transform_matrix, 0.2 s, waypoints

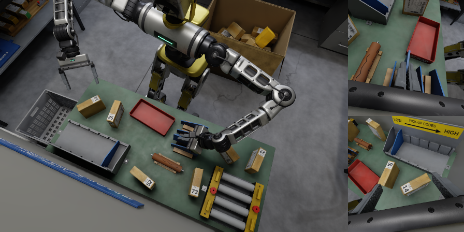R 442 -210 222, 44 52 -73, 77 -64 0, 110. L 370 268 114, 14 -72 -68, -98 -19 0, 3. Base. Camera 627 361 987, -34 -19 -92, -56 83 4
right matrix: 0.468 0.766 0.441 0.442 0.562 -0.643 0.521 -0.210 0.682 0.004 -0.731 0.222; gripper: 0.110
left matrix: 0.131 -0.982 0.136 0.370 -0.671 -0.188 -0.717 0.268 0.730 0.002 -0.684 0.114; gripper: 0.003
base: 0.000 0.000 0.000

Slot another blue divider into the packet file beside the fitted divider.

right matrix: 0.468 0.766 0.441 0.442 0.562 -0.643 0.520 -0.210 0.682 0.005 -0.731 0.222
left matrix: 0.154 -0.975 0.161 0.372 -0.666 -0.223 -0.712 0.267 0.730 0.002 -0.684 0.143; gripper: 0.000
